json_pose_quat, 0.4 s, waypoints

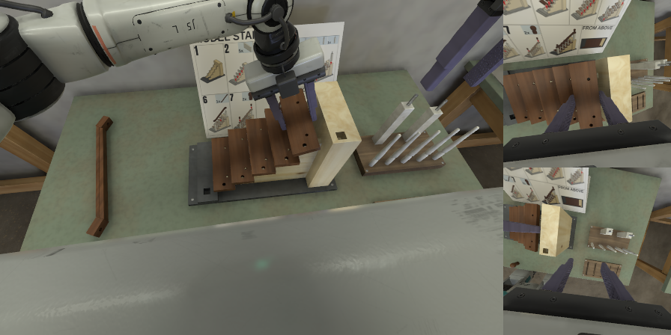R 390 -380 1077, 0 0 -100, 0 -100 0, 68. L 453 -158 939, -1 -34 -94, -2 -94 34, 57. Base. Head -8 62. Camera 134 -9 1336, 47 -6 -88, -14 -99 0
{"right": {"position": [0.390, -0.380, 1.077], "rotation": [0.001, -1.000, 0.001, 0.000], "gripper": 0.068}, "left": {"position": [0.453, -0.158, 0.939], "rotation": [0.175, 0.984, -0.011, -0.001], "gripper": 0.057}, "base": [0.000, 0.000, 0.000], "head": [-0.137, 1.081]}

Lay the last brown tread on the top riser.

{"left": {"position": [0.454, -0.158, 0.936], "rotation": [0.175, 0.985, -0.012, -0.001], "gripper": 0.047}, "head": [-0.137, 1.080]}
